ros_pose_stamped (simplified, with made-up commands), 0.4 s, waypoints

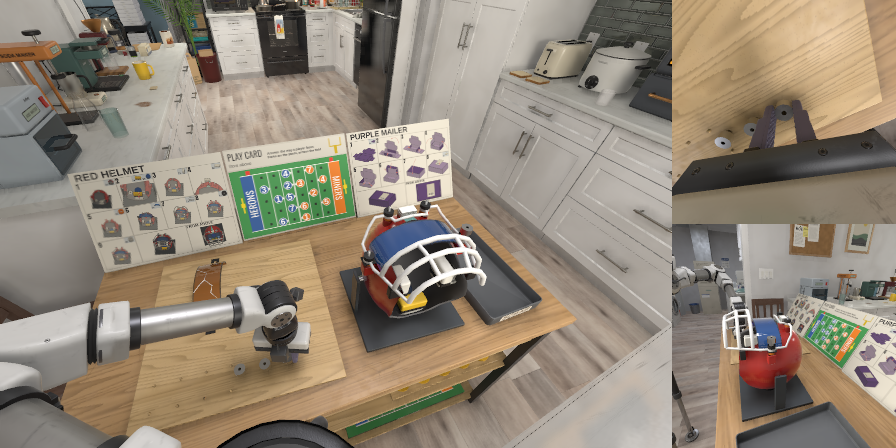R 537 -51 35, 1 1 -100, -47 -88 -1, 24. Base. Head -25 43. Camera 245 -35 704, 66 -31 -68, -43 -90 0
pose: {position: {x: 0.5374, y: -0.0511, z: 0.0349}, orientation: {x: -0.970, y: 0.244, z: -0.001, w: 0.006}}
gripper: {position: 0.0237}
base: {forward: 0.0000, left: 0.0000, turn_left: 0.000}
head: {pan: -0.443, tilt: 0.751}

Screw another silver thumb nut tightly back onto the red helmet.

pose: {position: {x: 0.5455, y: -0.0744, z: 0.1752}, orientation: {x: -0.999, y: 0.049, z: -0.005, w: 0.002}}
gripper: {position: 0.0003}
base: {forward: 0.0000, left: -0.0001, turn_left: 0.000}
head: {pan: -0.446, tilt: 0.750}
